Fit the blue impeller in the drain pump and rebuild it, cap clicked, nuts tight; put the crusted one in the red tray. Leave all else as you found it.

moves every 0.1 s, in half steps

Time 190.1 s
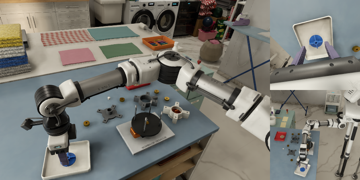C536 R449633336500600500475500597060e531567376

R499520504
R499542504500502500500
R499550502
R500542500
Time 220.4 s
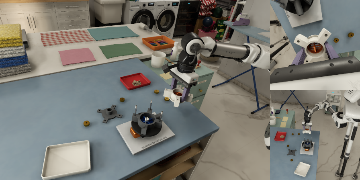C536 R551611397500600500451500587058e642567394

R437430451
R424448442
R416470436
R413486433
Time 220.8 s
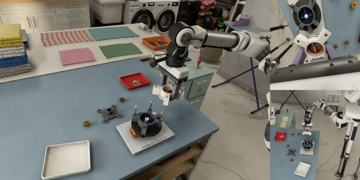C536 R536602385500600500451500587058e627558400

R415496432500498500500
R418502438
R435510452
R455520467
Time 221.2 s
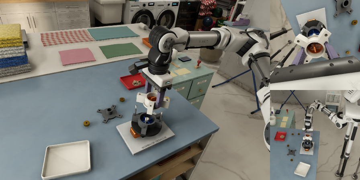C536 R521603374501600500450500587058e607554403

R479516483
hold
hold
hold
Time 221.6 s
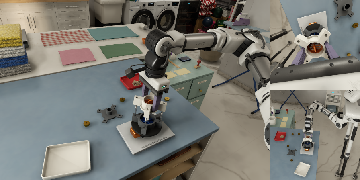C536 R519605372500600500450500587058e604554404

R500506500
R501514502500502500500
R501518502
R500516500
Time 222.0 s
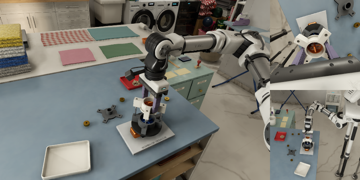C536 R519608373500600500451500587058e604555404

R500510500
hold
hold
hold
R500516500
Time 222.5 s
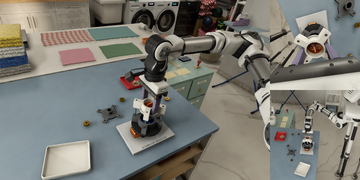C536 R519609373500600500451500587058e604556404

R499534498
R499546498
R500546500
R502540499
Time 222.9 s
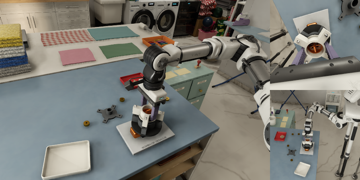C536 R519618372500600500451500587058e604560405

R502528499
R500514500
hold
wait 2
R500504500500500500516
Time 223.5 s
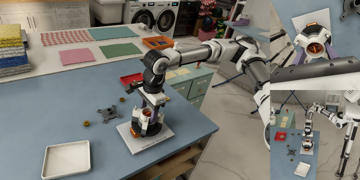C536 R519620372500600500451500587058e604561405

hold
hold
hold
hold
hold
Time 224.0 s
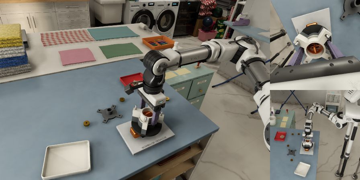C536 R519621372500600500451500587074e604561405

hold
hold
R500480500
R500460500
R500440500
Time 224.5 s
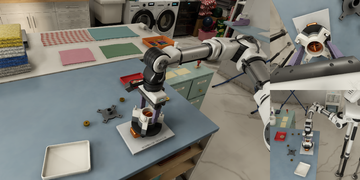C536 R519617372500600500451500587074e604560405

R495434504500500500472
R470444521
R440462537
R416486550
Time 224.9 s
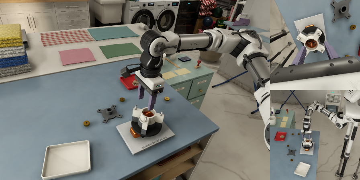C536 R513606376500600500451500587051e600554404

R406502557
R403516560
R405528560
R410546556502498499500
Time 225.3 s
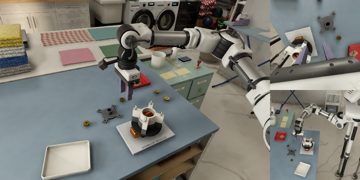C536 R494608387500600499451501587046e583557403

R417562552
R433580542
R452592530
R474586518
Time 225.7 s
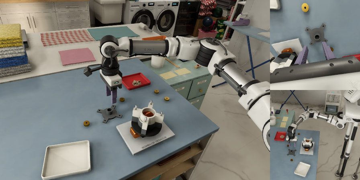C536 R480622396501600499451501587046e570565401

R490568507
R498538501
hold
R500502500
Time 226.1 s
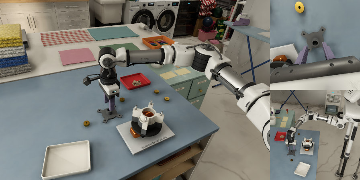C536 R478631397500600500451500587046e569569401

hold
R500502500
R500512500
R499526498
R499538498
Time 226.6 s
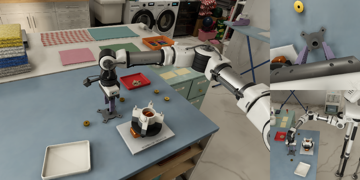C536 R478634397500600500451500587046e569570401

R500540500
R500534500
R500526500
R500514500
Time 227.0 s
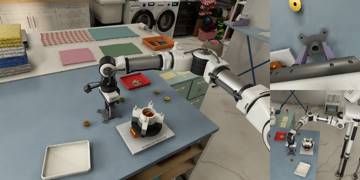C536 R478641397500600500451500587046e568574401

hold
hold
R500500500500500500460
R500500500500500500460
R500500500500500500460
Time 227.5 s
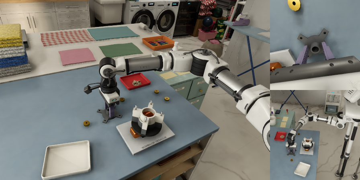C536 R478641397500600500451500587036e569574401

R500500500500500500460
R500500500500500500471
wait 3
R500482500
R500460500e504490501
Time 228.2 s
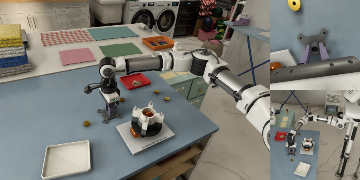C536 R478641397500600500451500587027e569574401

R504432499e504474501
R507414496
R514398492
R523394485
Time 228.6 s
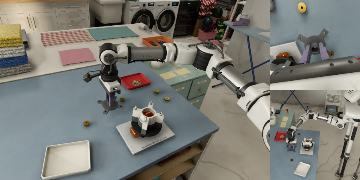C536 R480624396500600500450500587027e571566401

R537400477
R551412467
R567430458
R580448451
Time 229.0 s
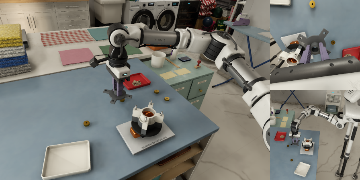C536 R490606390500600500450499587027e580556402

R589470446
R592486443498500501500
R592496443
R589502446
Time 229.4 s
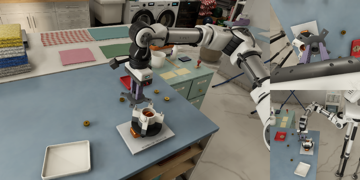C536 R508602379499600501450499587027e596553403

R571512455
R548518470
R522516483
hold
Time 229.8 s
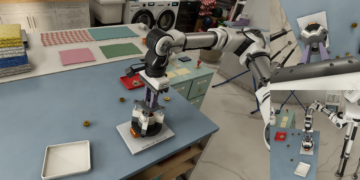C536 R519605372500600500450500587027e604553403

hold
R500500500
R500502500
R500508500
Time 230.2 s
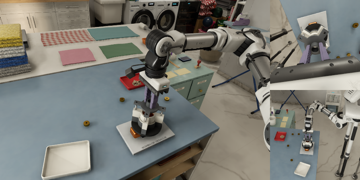C536 R519605372500600500450500587027e604554403

R498516501
R498520501
R501520502
R501520502
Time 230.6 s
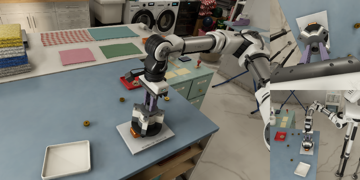C536 R519609372500600500450500587027e604555404

R500522500
R500520500
R500516500
R500510500
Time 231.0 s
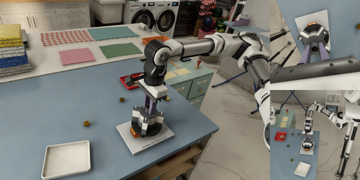C536 R519612372500600500450500587027e604557404

hold
hold
R500504500500500500515
hold
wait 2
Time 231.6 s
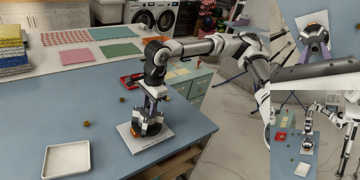C536 R519613372500600500450500587041e604557404

hold
hold
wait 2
R500480500
R497462505500496500500
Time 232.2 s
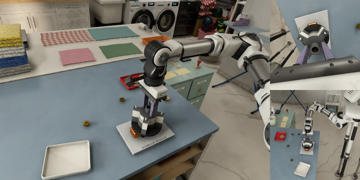C536 R519612372500600500450500587042e604557404

R483458530500484500500e492496500
R469470559500472500500
R455486583500464500500
R448498596500462500500
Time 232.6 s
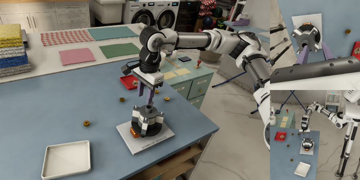C536 R513605383500600500437500577042e601557404

R446508598500462500500
R446516598500462500500
R448524597502462499500
R448534596502462499500
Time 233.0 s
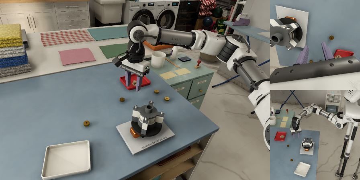C536 R504607400500600499420501560042e592561405

R451550586502462501500
R457566576501462502500
R467584561502462501500
R477592544502462501500
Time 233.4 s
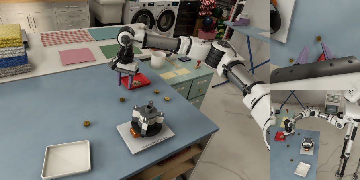C536 R493620418500600499406500534042e583568405

R486584523502462501500
R494564510500464500500
R499534502500476500500
R500514500
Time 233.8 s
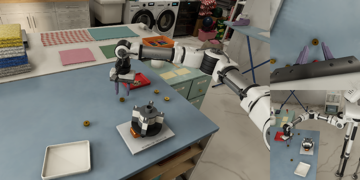C536 R492633421500600499401500511042e581575405

hold
hold
R500512500
R501526502
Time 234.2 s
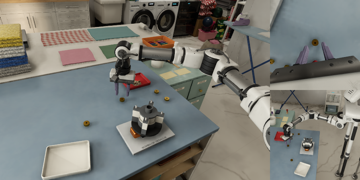C536 R492634421500600500401500511042e581575405

R501538502
R500542500
R499538498
R500528500
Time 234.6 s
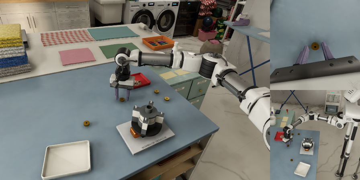C536 R492641421500600500401500511042e581579405

R500514500
hold
hold
R500500500500500500460
R500500500500500500460
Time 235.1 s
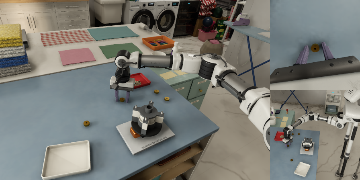C536 R492644421500600500401500511042e581580405

R500500500500500500460
hold
R500500500500500500471
hold
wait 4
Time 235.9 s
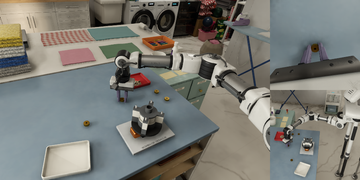C536 R492644421500600500401500511023e581580405

R500482500
R500460500500496500500
R501432498500478500500
R507414494500456500500
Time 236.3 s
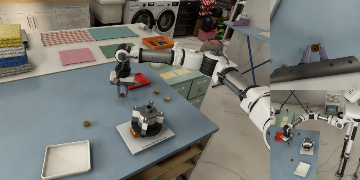C536 R492634421500600500400500501023e581576405

R513400486500442500500e517460501
R519396478500438500500e519456501
R528402465498436501500
R537410454498434501500
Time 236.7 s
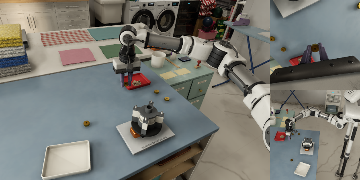C536 R497614415499600500409499458023e585567405

R548424443498434499500
R556438433499436498500
R564456424500436500500e560468498
R567470419498434501500e569468495
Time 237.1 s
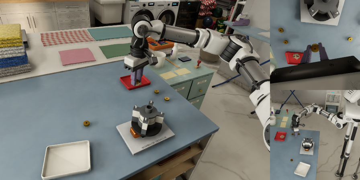C536 R509602402499600501438500422023e596560405

R569484419498434499500e563480495
R565494420498436499500
R554498433498436499500
R540500449498440499500
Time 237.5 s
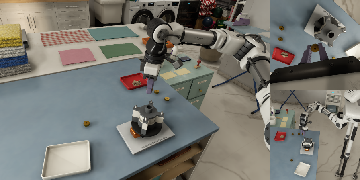C536 R520601388500600501474500403023e608559404

R522500473498460499500
hold
R500502500500498500500
hold
